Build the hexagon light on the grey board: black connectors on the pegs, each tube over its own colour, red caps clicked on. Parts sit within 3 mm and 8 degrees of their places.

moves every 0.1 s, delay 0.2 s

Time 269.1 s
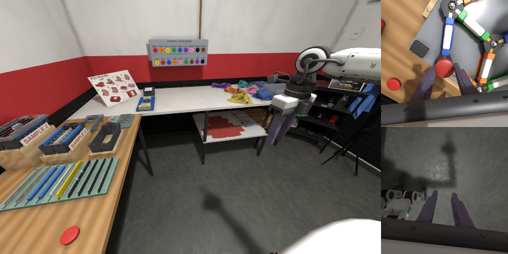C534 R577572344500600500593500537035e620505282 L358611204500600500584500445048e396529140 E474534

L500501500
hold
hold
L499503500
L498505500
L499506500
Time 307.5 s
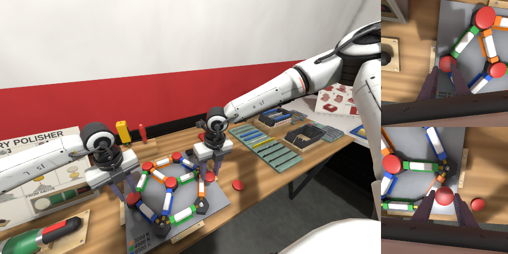C534 R517610329500600500593500537047e579500317 L441611310500600500576500565041e394543254 E474534

R486509463e483504507 L470502454499505500500
R489511471e484507507 L470502454499505500500
R492510480e491512508 L469501454499504500500
R496506490e497509505 L468501455499504500500
R499502497 L467502456499504500500
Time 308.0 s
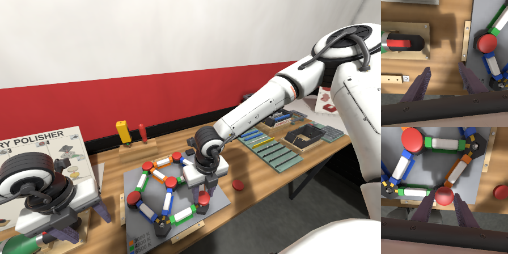C534 R510613312500600500593500537047e570501320 L426611287500600501580500559071e377543230 E474534

L466502457499505500500
L464501459499505500500
L463501461499504500500
L461501462499504500500
L459500464499505500500
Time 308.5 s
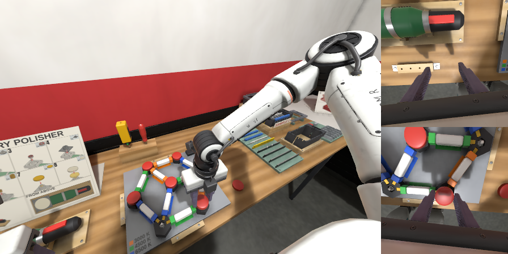C534 R509615309500600500593500537047e569504321 L407612263500600501585500552071e370540197 E474534

L458500466499505500500
L457501467499504501500
L455501469500504501500
L453501471500505500500
L453500473499505500500
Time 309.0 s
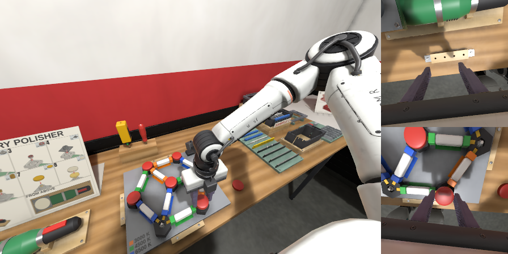C534 R509615309500600500593500537047e569504321 L384612243500600500589500545071e375536169 E474534

L452500476499504501500
L451500477500504501500e505500490
L450500479500505501500e502503495
L449500481500505501500
L449500482500504501500
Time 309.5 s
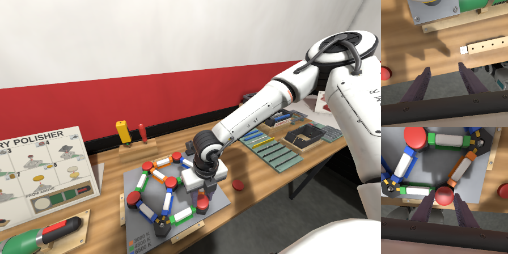C534 R509615309500600500593500537047e569504321 L355612227501600500593499537071e381533158 E474534

L449501482500504501500
L449504481499505501500
L450507481499505501500
L454515480500505501500
L459522479500505501500
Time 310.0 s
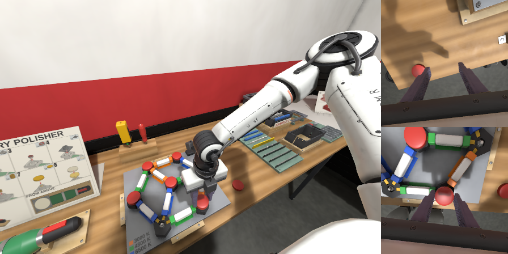C534 R509615309500600500593500537047e569504321 L329613217501600500596499529071e379534162 E474534

L469522482500504501500
L480518487
L490511494
L497504499499501501500
hold
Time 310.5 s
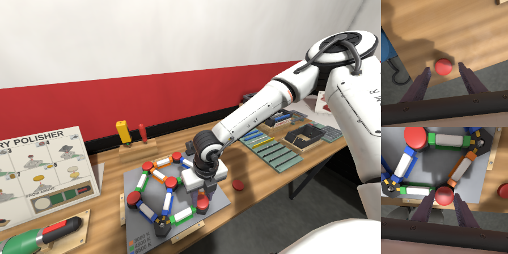C534 R509615309500600500593500537047e569504321 L310623206501600500597499522071e374537172 E474534

L501500501500500501500
L500500500
hold
L500500500
hold
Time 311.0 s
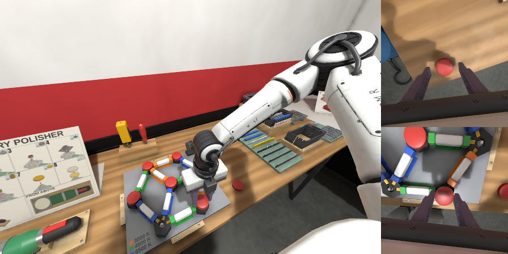C534 R509615309500600500593500537047e569504321 L309624206499600500598501522071e374538172 E474534

hold
R500499501
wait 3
R500503500
R500507500
R500508500
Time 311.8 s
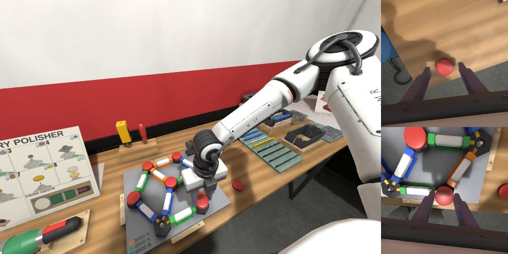C534 R509615309500600500593500537047e569504321 L309624206499600500598501522071e374538172 E474534

R499506500
R499505500
R500505500
hold
R500501500
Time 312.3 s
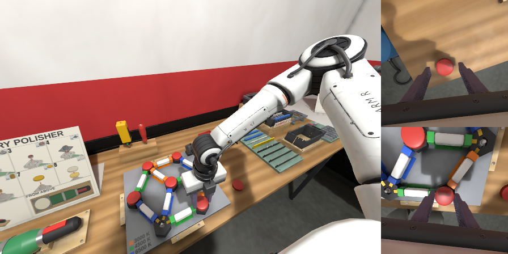C534 R509618309500600500593500537047e567505322 L309624206499600500598501522071e374538172 E474534

hold
hold
R500501500500500500510
hold
hold
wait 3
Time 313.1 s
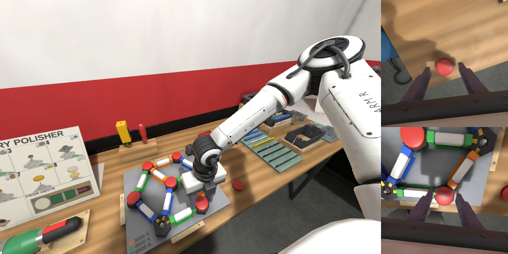C534 R509619309500600500593500537058e567505322 L309624206499600500598501522071e374538172 E474534

R500498500
R500494500
R500493500
R500494500
R500496500
hold
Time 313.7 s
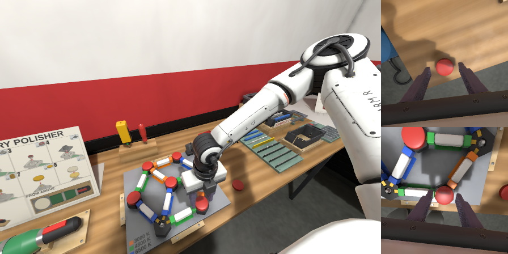C534 R509617309500600500593500537057e568504322 L309624206499600500598501522071e374538172 E474534

hold
R500500500500500500461
hold
hold
hold
hold
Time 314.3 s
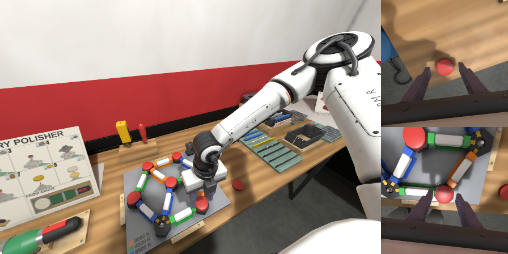C534 R509616309500600500593500537052e568504321 L309624206499600500598501522071e374538172 E474534

hold
hold
R500503500
R500507500
R500509500
R500510500
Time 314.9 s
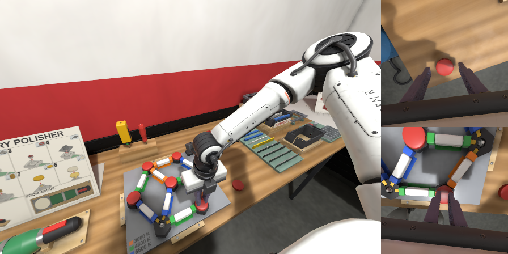C534 R509617309500600500593500537018e568504322 L309624206499600500598501522071e374538172 E474534

R500514500
R500518500
hold
hold
hold
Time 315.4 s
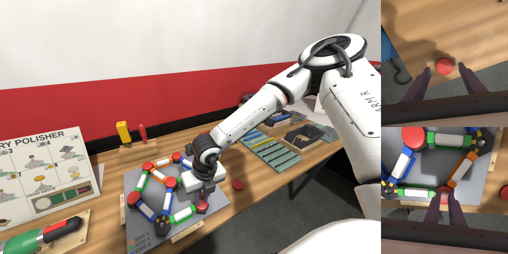C534 R508618310500600501593500537018e567505323 L309624206499600500598501522071e374538173 E474534

hold
L500509502
L500516501500500499468
L499512501
L499504502
hold
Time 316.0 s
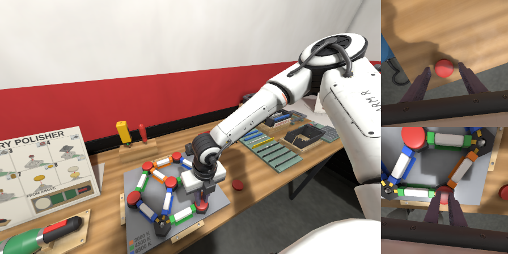C534 R509618310500600501593500537018e567505323 L310628206500600500598500522067e374539174 E474534

hold
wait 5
L499500503
hold
L499500503
hold
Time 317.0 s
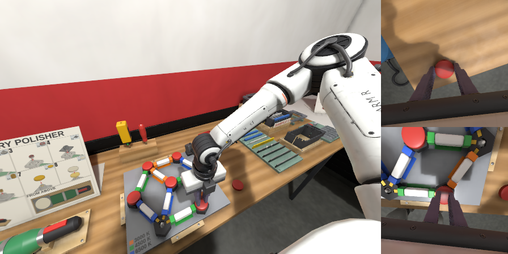C534 R509618310500600501593500538018e567505323 L309628206500600500598500522048e373539175 E474534

hold
R502503501499500500540 L502483503
R507490504499500500540 L508467506
R523485512500500500540e536497491 L522464511
R538488519501500501540e552503486 L536470517
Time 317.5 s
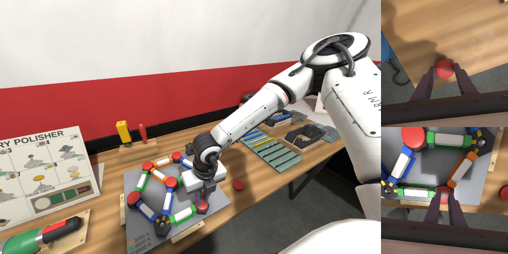C534 R510617310501600500593500538018e568504321 L310623207500600500598500522048e374538173 E474534

R544495524500500501532e555508482 L544478522
R544500525500500500500e549514481 L546486524
R543505524 L547494525
R543509524 L549499525e503501494
R541516523 L549501525e501502497
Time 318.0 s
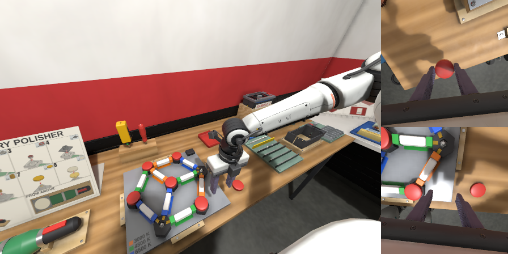C534 R530613321499600500593501538058e593507313 L331610218499600500598501522048e379534161 E474534

R537522520 L549501526e498501501
R528521516 L549502526500500499500e497501505
R519517511 L548502525
R509509505 L548501525
R503503501 L548501525
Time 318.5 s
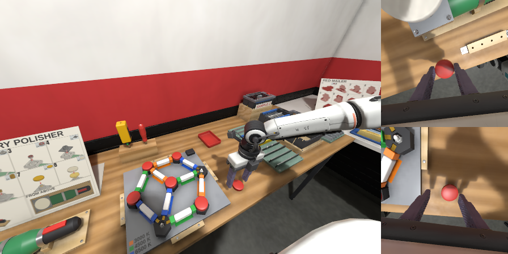C534 R549622332499600499593501538071e609518305 L358610232499600499598501522048e380534160 E474534

L548501525
L548501525
L548501525
L548500525e488505536
L548500525e490504543
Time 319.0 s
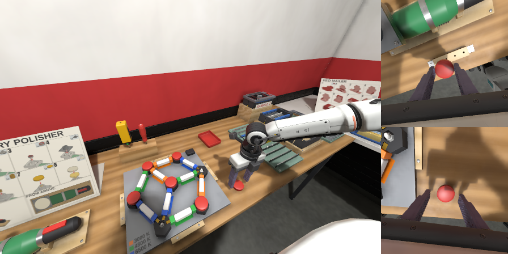C534 R551624333500600500593500538071e610519304 L385610246499600499598501522048e375536171 E474534

L548500525e492504547
L548501524
L548500524
L548500525
L548500526
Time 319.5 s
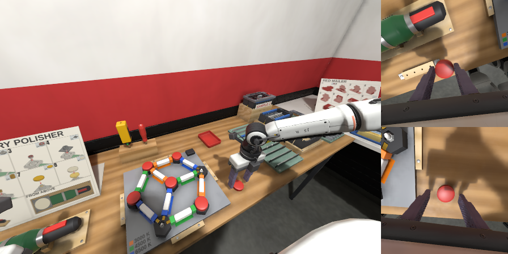C534 R551624333500600500593500538071e610519304 L412610260499600499598501522048e370539195 E474534

L548501525e513504557
L548501525
L548500525
L548500525
L548500525
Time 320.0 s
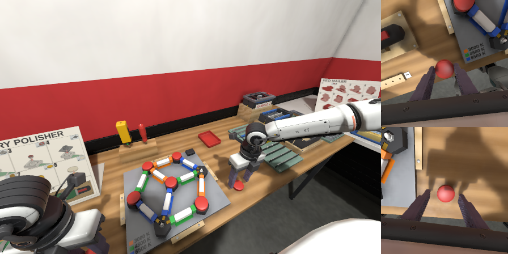C534 R551624333500600500593500538071e610519304 L438610274499600499598501522048e376542228 E474534

L548500525
L548502525
L546505524
L538509519
L527511514
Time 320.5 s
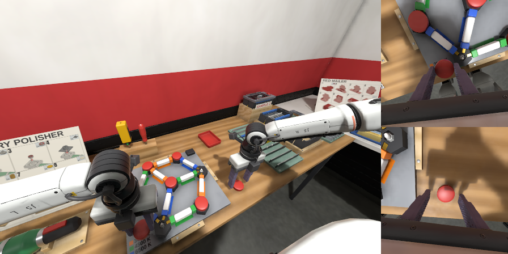C534 R551624333500600500593500538071e610519304 L465611288499600499598501522048e395545255 E474534

L514508508
hold
hold
hold
hold
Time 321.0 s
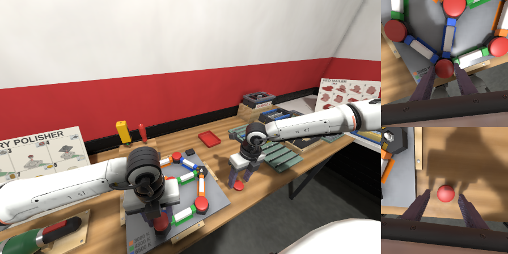C534 R551624333500600500593500538071e610519304 L475614293500600500598500522048e406547263 E474534

hold
L500500499
L500500498
hold
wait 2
L500503499
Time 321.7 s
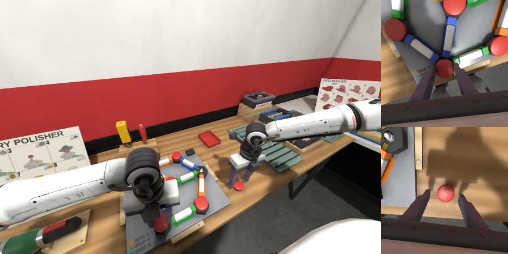C534 R551624333500600500593500538071e610519304 L475614293500600500598500522048e406548263 E474534

L500507499
L500508500
L500507500
L500506500
L500505500
hold
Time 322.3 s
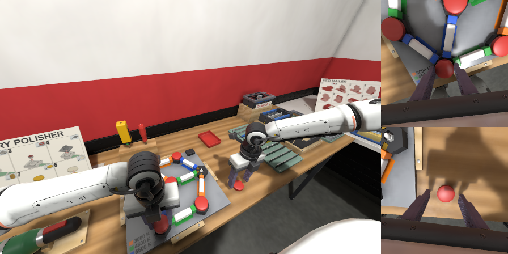C534 R551624333500600500593500538071e610519304 L475617293500600500598500522048e406549263 E474534

hold
hold
L499501499500500500510
hold
hold
L500500500
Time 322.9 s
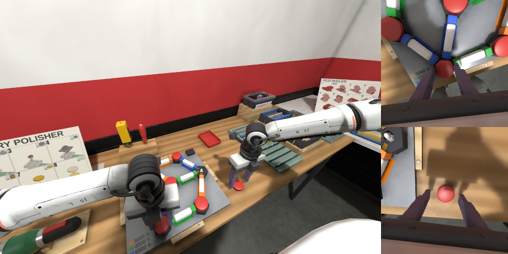C534 R551624333500600500593500538071e610519304 L475619293500600500598500522048e406550263 E474534

L500498500
L500495500
L500493500
L501494500
L501496500
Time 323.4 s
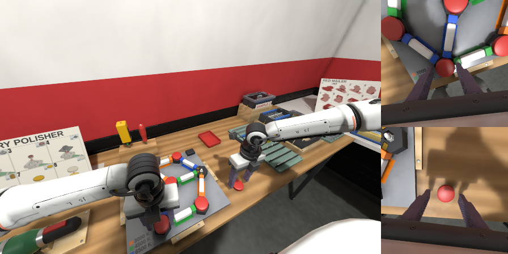C534 R551624333500600500593500538071e610519304 L475617292500600500598500522058e406549263 E474534

hold
hold
L500500500500500500460
hold
hold
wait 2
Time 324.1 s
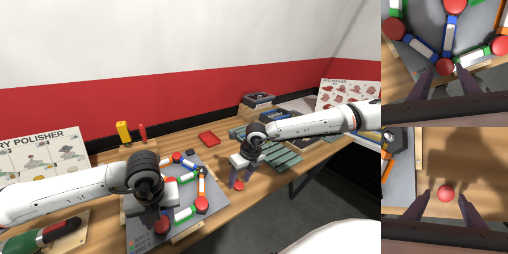C534 R551624333500600500593500538071e610519304 L475616292500600500598500522058e406548263 E474534

hold
L500501500
L500504500
L500507500
L500509500
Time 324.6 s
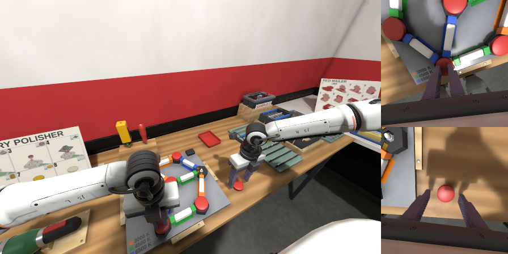C534 R551624333500600500593500538071e610519304 L475616292500600500598500522018e406548263 E474534

L500511500
L500515500
L500518500
L500519500
hold
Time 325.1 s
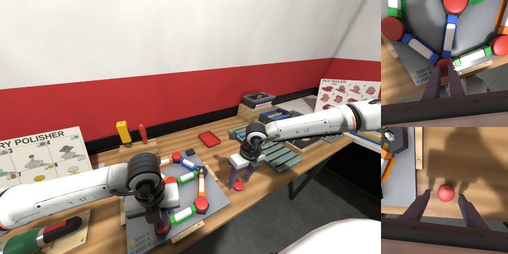C534 R551624333500600500593500538071e610520305 L475618293500600500598500522018e406549263 E474534

R499501502
hold
L500518500
L500513501
L500507501
L501502501
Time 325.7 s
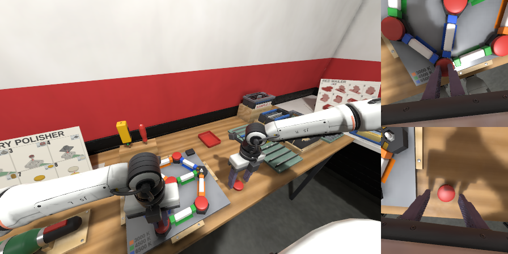C534 R551624333500600500593500538071e610519305 L475618293500600500598500522018e406549264 E474534

L501499501
L501501501
L500505501
L500509500
L499514500
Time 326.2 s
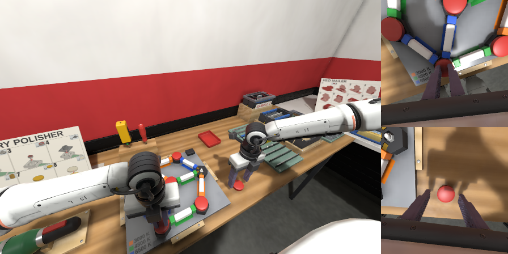C534 R551624333500600500593500538071e610519304 L475617293500600500598500522018e406549263 E474534

L499518500
L499522500
L499523500
hold
hold
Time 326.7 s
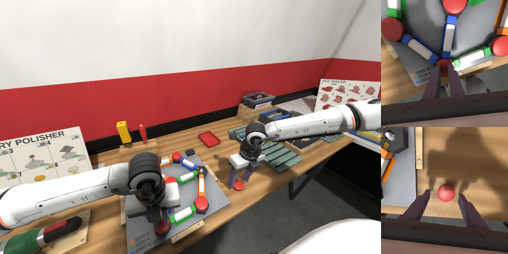C534 R551624333500600500593500538071e610519305 L475618294500600501598500522018e406550264 E474534

R502510504
R503518505499500500467
R502514504
R500505503
hold
R500501502
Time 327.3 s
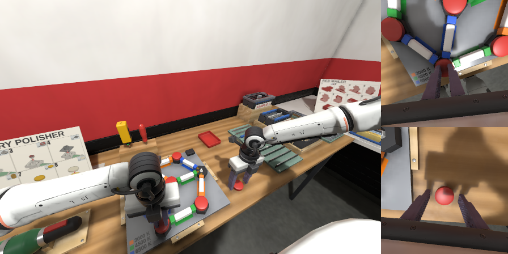C534 R552629334500600499593500538071e608520307 L475618294500600500598500522018e406550264 E474534

hold
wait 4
R499502504
hold
hold
hold
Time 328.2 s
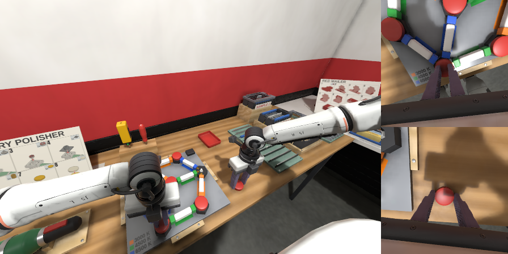C534 R552629334500600500593500538047e608520308 L475618294500600500598500522018e406550264 E474534

R497485503 L499507500
R491468505 L499492500e499491501
R477464508 L499481500
R463469511 L500476499
R454479515 L500486500
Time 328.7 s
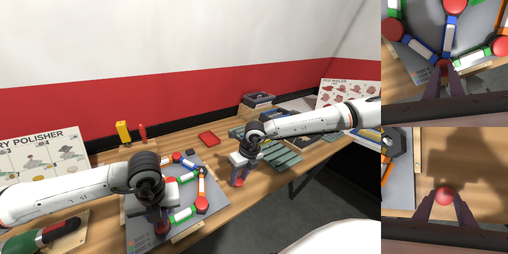C534 R550622335499600500593501537047e609518305 L475616292500600499598500522018e406548263 E474534

R450488516e452486526 L500496501
R449497516
R450504516
R458510513
R470513510
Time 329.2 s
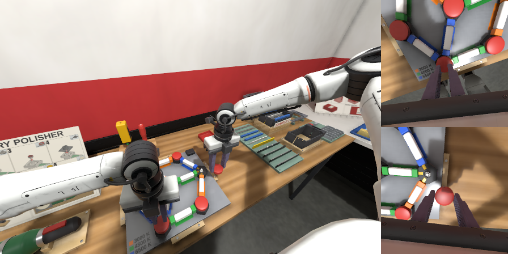C534 R525611343501600499593500538047e585507318 L475610293500600500598500522018e406544264 E474534

R486509506
R496503502
hold
hold
hold
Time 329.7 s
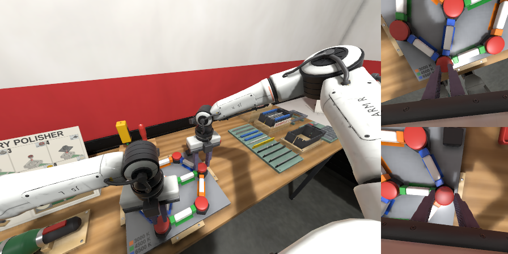C534 R511615347500600499593500538047e571509323 L475610293500600500598500522018e406544264 E474534

hold
R501500499
R502500498
hold
R500500500
hold
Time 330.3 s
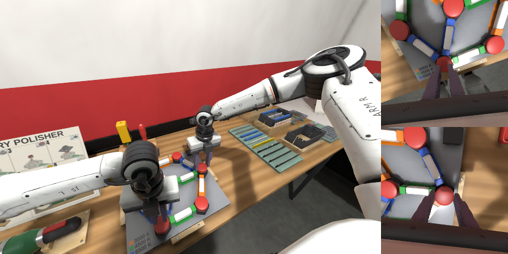C534 R512615346500600499593500538047e572509323 L475610293500600500598500522018e406544264 E474534

hold
R499502501
R499505501
R499506500
R500506500
R500506500
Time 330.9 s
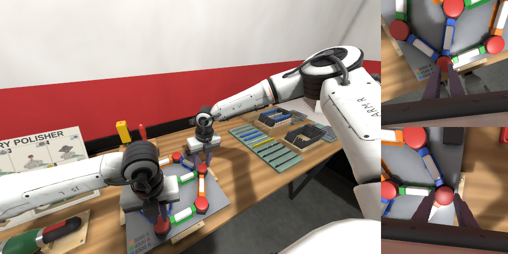C534 R511617347500600499593500538047e571509323 L475610293500600500598500522018e406544264 E474534

R500506500
hold
hold
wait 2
R500501500500500500510
hold
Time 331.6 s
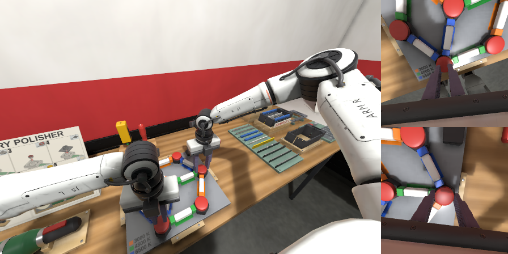C534 R511619347500600500593500538047e570510324 L475610293500600500598500522018e406544264 E474534

hold
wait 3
R500499500
R500496500
R500493500
R500493500
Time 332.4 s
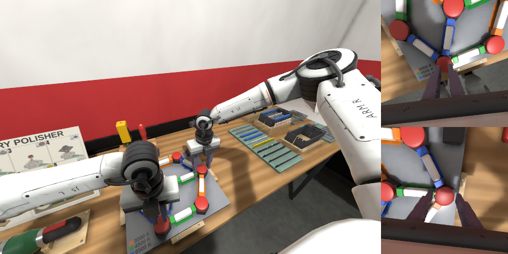C534 R511619347500600500593500538057e570510324 L475610293500600500598500522018e406544264 E474534

R500495500
hold
hold
R500500500500500500461
hold
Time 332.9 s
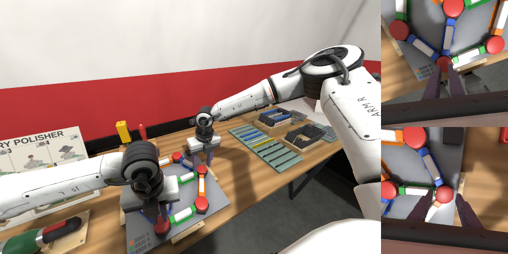C534 R511616347500600500593500538057e571509323 L475610293500600500598500522018e406544264 E474534

hold
hold
hold
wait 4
R500503500
R500507500
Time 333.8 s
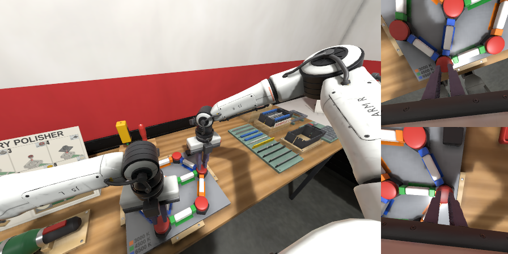C534 R511616347500600500593500538018e571509323 L475610293500600500598500522018e406544264 E474534

R500509500e499508503
R500510500
R500515500
R500518500
hold
